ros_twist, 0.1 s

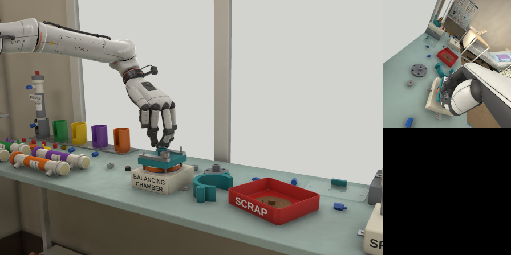R 585 -323 117, 1 -1 -100, -34 -94 1, 13, tips 19 48 176, 35 82 178, 8 83 178, -14 61 80, -31 59 72. Camera -392 -882 375, 89 41 -19, 42 -91 -1

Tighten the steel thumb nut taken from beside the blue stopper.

twist: {linear: {x: 0.000, y: 0.000, z: 0.000}, angular: {x: 0.00, y: 0.00, z: 0.00}}
gripper: {position: 0.014}
thumb: {thumb_x: 0.008, thumb_y: -0.013, thumb_z: 0.001}
index: {index_x: 0.000, index_y: 0.000, index_z: 0.000}
middle: {middle_x: -0.012, middle_y: 0.012, middle_z: 0.001}
ring: {ring_x: 0.000, ring_y: 0.000, ring_z: 0.000}
little: {little_x: 0.000, little_y: 0.000, little_z: 0.000}
